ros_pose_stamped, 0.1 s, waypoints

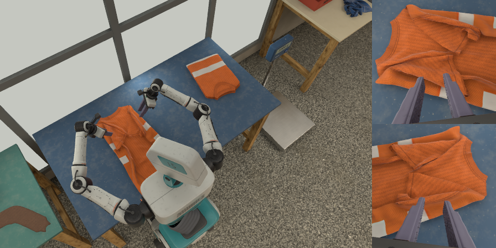R 613 -124 133, 13 45 -88, 94 -35 -4, 36. L 614 113 124, 12 -43 -90, -92 -38 6, 36. Base. Camera -298 249 1684, 38 -31 -87, -60 -80 3
right_pose: {position: {x: 0.6130, y: -0.1240, z: 0.1334}, orientation: {x: -0.799, y: -0.549, z: -0.187, w: 0.156}}
right_gripper: {position: 0.0359}
left_pose: {position: {x: 0.6143, y: 0.1135, z: 0.1245}, orientation: {x: 0.813, y: -0.535, z: 0.171, w: 0.151}}
left_gripper: {position: 0.0363}
base: {forward: 0.0000, left: 0.0000, turn_left: 0.000}

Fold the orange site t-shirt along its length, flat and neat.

right_pose: {position: {x: 0.6062, y: -0.1175, z: 0.1355}, orientation: {x: -0.771, y: -0.593, z: -0.186, w: 0.141}}
left_pose: {position: {x: 0.6037, y: 0.1039, z: 0.1225}, orientation: {x: 0.785, y: -0.578, z: 0.173, w: 0.140}}
base: {forward: -0.0004, left: 0.0000, turn_left: 0.000}
